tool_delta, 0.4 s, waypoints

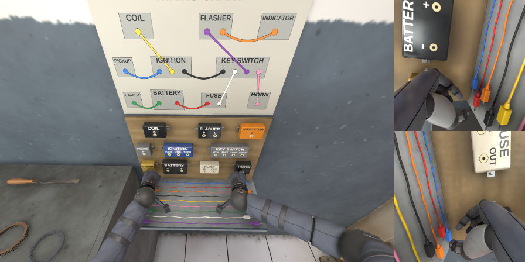R 215 692 449, 57 76 32, -36 -11 92, 10, tips 15 29 125, 15 64 126, 6 43 74, -10 40 66, -22 39 59. L -238 692 456, -55 76 33, -40 11 -91, 9, tips 15 -30 125, 15 -64 126, 6 -44 74, -10 -41 66, -21 -39 60. Base. Head 0 39. Camera 742, 0 62 78, 100 0 0

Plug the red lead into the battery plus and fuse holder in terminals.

R498501502500500500500t500500500i499500500m500500500r500500500l500500500 L500500501501500499499t500500500i500500500m500500500l500499499 B500500500 E502501
